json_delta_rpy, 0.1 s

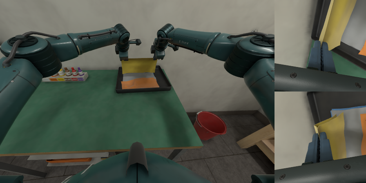R 730 -121 159, 63 4 -77, -77 -7 -63, 2. L 715 80 160, 64 4 -77, -77 -5 -64, 2. Base. Head 0 41. Camera 113 0 398, 75 0 -66, 0 -100 0

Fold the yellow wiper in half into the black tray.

{"right": {"position": {"x": -2.5, "y": -0.1, "z": -3.0}, "grip": 0.00}, "left": {"position": {"x": -2.4, "y": 0.1, "z": -3.3}, "rotation": {"roll": 0.0, "pitch": 0.4, "yaw": -0.3}, "grip": 0.00}}
